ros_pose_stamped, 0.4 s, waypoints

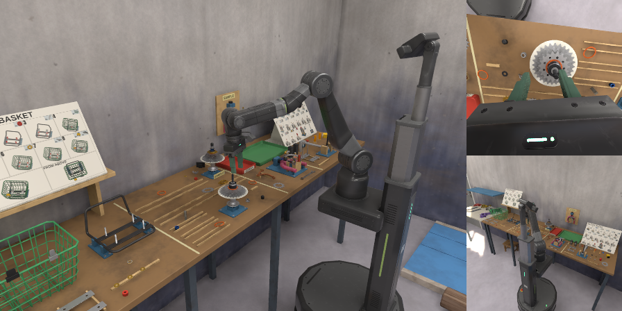R 399 458 201, -9 -3 -100, -18 98 -1, 51. Base. Camera -466 1502 812, 60 -71 -38, -77 -64 -1
pose: {position: {x: 0.3987, y: 0.4578, z: 0.2009}, orientation: {x: 0.092, y: -0.995, z: 0.011, w: 0.047}}
gripper: {position: 0.0507}
base: {forward: 0.0000, left: 0.0000, turn_left: 0.000}

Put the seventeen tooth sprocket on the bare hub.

pose: {position: {x: 0.3807, y: 0.3467, z: 0.1974}, orientation: {x: 0.092, y: -0.995, z: 0.012, w: 0.048}}
gripper: {position: 0.0817}
base: {forward: 0.0000, left: -0.0001, turn_left: 0.000}
